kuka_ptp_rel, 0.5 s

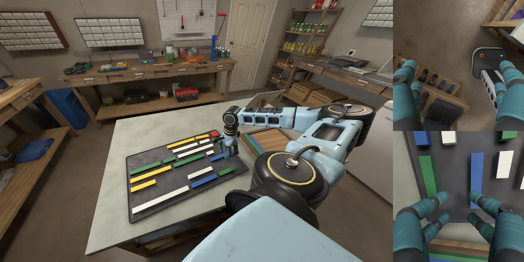R joints 80 108 -100 116 87 -75 34, 282 -481 81, -8 4 -100, 90 -43 -9, 27, tips 19 -22 131, 19 22 132, -19 22 130, -19 -22 131. L joints 69 82 -44 108 -85 115 -64, 393 411 303, 0 0 -100, 0 -100 0, 112, tips 19 66 131, 19 -66 131, -19 -66 131, -19 66 131. Torso joints 728. Base. Head -47 42. Camera 108 -62 616, 50 -55 -67, -73 -68 0

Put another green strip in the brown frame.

R: PTP_REL {A1 -0.30, A2 -19.20, A3 3.01, A4 -3.55, A5 -2.13, A6 -1.20, A7 14.78}
R: GRIP(27.3)
L: PTP_REL {A1 -0.01, A2 0.15, A3 0.03, A4 0.14, A5 0.11, A6 -0.04, A7 0.03}
